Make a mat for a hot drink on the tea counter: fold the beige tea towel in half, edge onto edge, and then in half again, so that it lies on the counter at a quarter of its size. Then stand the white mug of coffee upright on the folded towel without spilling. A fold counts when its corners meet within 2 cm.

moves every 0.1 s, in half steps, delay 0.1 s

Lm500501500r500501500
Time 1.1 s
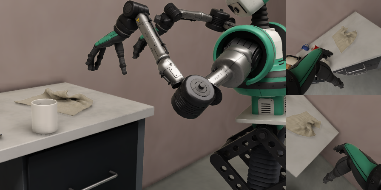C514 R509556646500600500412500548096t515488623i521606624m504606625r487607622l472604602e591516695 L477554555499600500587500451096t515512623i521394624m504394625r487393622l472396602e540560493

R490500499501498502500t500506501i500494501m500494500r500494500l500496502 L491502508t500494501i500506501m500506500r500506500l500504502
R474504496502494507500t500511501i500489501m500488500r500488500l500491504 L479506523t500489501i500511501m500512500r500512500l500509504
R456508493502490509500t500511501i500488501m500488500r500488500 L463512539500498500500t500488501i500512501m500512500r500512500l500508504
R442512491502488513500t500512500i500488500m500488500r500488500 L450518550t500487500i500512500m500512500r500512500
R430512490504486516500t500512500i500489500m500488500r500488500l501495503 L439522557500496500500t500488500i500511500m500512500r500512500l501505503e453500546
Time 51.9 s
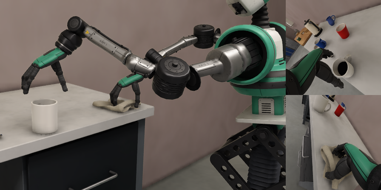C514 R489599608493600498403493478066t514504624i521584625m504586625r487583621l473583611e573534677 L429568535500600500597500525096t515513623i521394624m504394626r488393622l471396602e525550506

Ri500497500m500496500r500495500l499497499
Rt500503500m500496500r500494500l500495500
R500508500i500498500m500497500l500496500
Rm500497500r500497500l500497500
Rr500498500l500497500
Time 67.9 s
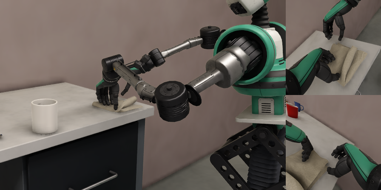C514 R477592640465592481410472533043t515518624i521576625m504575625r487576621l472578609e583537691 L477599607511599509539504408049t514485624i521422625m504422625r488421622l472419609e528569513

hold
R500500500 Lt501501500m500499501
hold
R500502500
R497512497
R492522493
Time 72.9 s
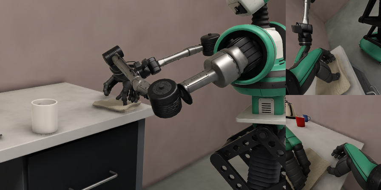C514 R473597639461583460408470526041t515519624i521576625m504575625r487576621l472578609e586545694 L495597610497600502443500418048t515485624i521422625m504422625r488421622l472419609e523570524

Rt494494500
hold
Rt494493500 L500500500
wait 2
L502502501500502500500
L504506499
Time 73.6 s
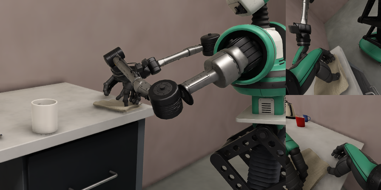C514 R473597639461583460408470526041t515519624i521576625m504575625r487576621l472578609e586545694 L495597609497600502443500418048t515485624i521422625m504422625r488421622l472419609e524571523

L505508497
Rt494493500 L503508497
L501506498
L500506500
hold
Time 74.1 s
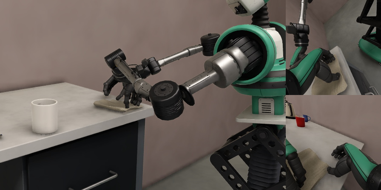C514 R473597639461583460408470526041t515519624i521576625m504575625r487576621l472578609e586545694 L497599609497600502442500419048t515485624i521422625m504422625r488421622l472419609e524571523

hold
Rt494492500 L499498502
L498492501
L498484499
L499476498e492486498
L497466497
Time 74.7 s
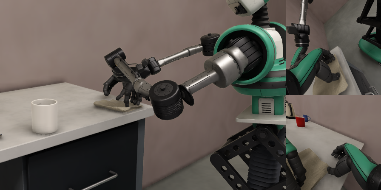C514 R473597639461583460408470526042t515519624i521576625m504575625r487576621l472578609e586545694 L497597609497600502442500419048t515485624i521422625m504422625r488421622l472419609e524571523

L493464496
L494476498
hold
L500498500
L500500500
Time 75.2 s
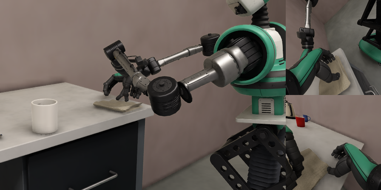C514 R473597639461583460408470526042t515519624i521576625m504575625r487576621l472578609e586545694 L496591608497600502442500419048t515485624i521422625m504422625r488421622l472419609e522568523

R500508500 L498498499500498500500t500503500i500497500m500497500r500497500l500497500
R500504500t494492501 L490482493501488498500t500508500i500492500m500492500r500492500l500491500
R500496500 L480464482501476498500t500514500i500487500m500486500r500487500l500490499
R503480503 L470450468500464500500t500517500i500484500m500483500r500484500l500489497
R507468511 L461444457498454499500t500516500i500484500m500482500r500486500l500489496
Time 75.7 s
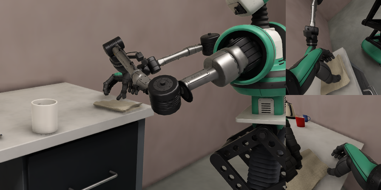C514 R473596639461583460408470526046t512514625i521576625m504575625r487576621l472578609e586545694 L493586605498600502452501412068t515495625i521411626m504411625r488411622l472410608e522566521

R520456525t501502500 L450450445498446499500t500515499i500488500m500485500r500488500l500489495
R533450537t505506499 L442462437500440500500l500493497
R548448548501502498500t505507499 L439470432500436500500i500496499r500494500l500495497
R561448556502506494500 L439472432501434498500r500496500
R572458561503510489500e565446540 L437474431500434500500
